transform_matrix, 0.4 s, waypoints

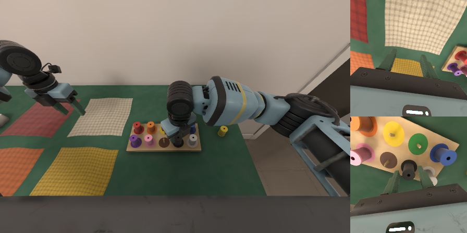R 423 -11 60, 0 1 -100, 55 -84 -1, 45. L 495 400 131, 0 1 -100, -3 -100 -1, 59. Base. Head 0 52. Camera 198 0 480, 62 0 -79, 0 -100 0
right matrix: 0.835 0.550 0.003 0.423 0.550 -0.835 0.009 -0.011 0.007 -0.005 -1.000 0.060; gripper: 0.045
left matrix: 1.000 -0.028 0.000 0.495 -0.028 -1.000 0.006 0.400 -0.001 -0.005 -1.000 0.131; gripper: 0.059
base: 0.000 0.000 0.000
head: 0.001 0.906

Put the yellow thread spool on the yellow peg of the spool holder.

right matrix: 0.851 0.525 0.004 0.429 0.525 -0.851 0.006 -0.036 0.007 -0.003 -1.000 0.104; gripper: 0.048
